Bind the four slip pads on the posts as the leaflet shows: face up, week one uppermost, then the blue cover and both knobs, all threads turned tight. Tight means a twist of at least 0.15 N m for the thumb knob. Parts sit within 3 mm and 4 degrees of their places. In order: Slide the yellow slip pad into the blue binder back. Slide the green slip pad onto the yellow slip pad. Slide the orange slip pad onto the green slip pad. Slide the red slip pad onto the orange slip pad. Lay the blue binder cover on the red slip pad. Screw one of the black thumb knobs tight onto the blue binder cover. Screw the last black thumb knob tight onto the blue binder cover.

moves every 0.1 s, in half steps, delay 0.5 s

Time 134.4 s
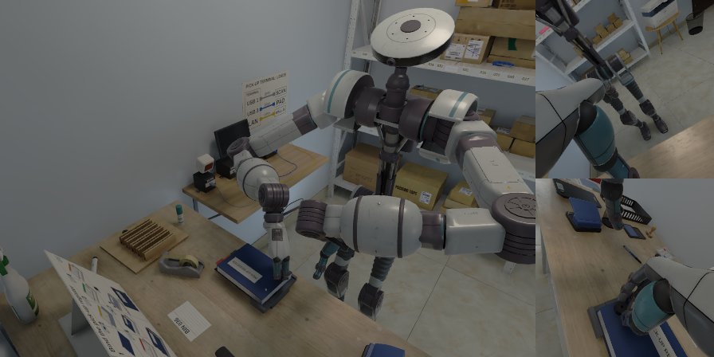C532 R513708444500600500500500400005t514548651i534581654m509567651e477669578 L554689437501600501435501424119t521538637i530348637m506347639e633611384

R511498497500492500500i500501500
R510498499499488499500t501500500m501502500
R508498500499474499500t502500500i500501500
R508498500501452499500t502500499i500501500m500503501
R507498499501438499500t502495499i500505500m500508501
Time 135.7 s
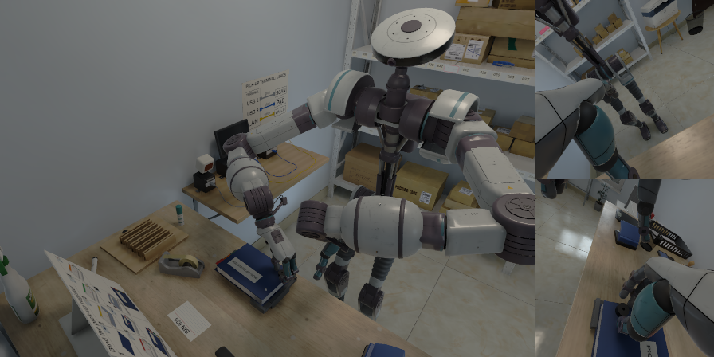C532 R514707443500600500553500415037t521532653i533591655m509587654e473663574 L554689437501600501435501424119t521538637i530348637m506347639e634611384

R501504499i500497500
R501504499t501502500i500497500m500497500
R501504499500502500500t501506500i500495500m500494500
R500500500500512500500t500509500i500492500m500491500
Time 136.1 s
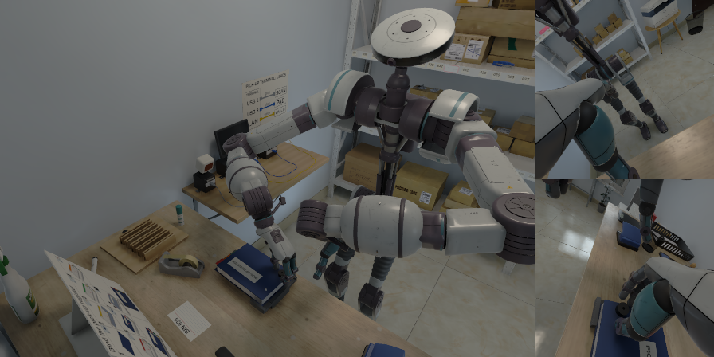C532 R514707444500600500553500415034t521532653i533588655m509584654e473663574 L554689437500600501435501424119t521538637i530348637m506347639e633611384

R500500500500522500500t500509500i500490500m500496500
R500500500500538500500t500503500i500495500m500495500
R501500501500554500500t501504499i500498499m500498499
R501500501499558501500t503515495i499494497m499493497
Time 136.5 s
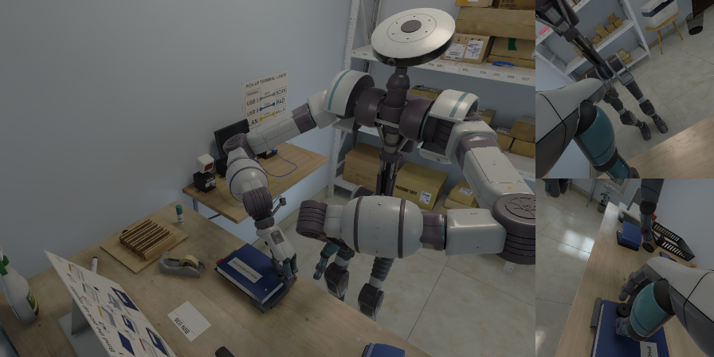C532 R514708443500600500553500415028t521534653i533584655m509581654e473663574 L554689437501600501435501424119t521538637i530348637m506347639e633611384

R503500500499554501500t505526490i498488495m499488494
R504500499499538501500t506528489i498486495m499488494
R503498497499518501500t508528490i497486496m499489496
Rt510527490i497486496m499489496
